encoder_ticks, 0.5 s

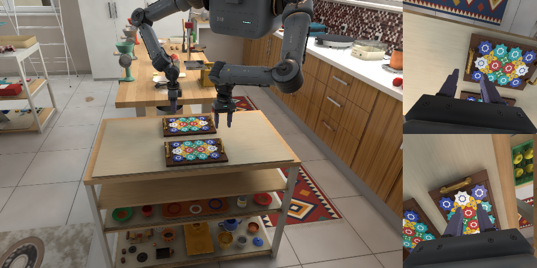R joints 30 68 -92 122 -41 -45 -3, 175 -294 117, 0 0 -100, -82 -57 0, 32. L joints 49 21 -97 111 -84 -43 45, 232 59 162, 0 1 -100, 71 -71 -1, 50. Torso joints 607. Base. Camera 1217 621 785, -70 -49 -51, -58 81 2
2390,2825,996,3431,1583,1540,2018,32,2610,2285,941,3311,1096,1558,2565,50,607,0,0,2048

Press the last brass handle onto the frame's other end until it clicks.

done
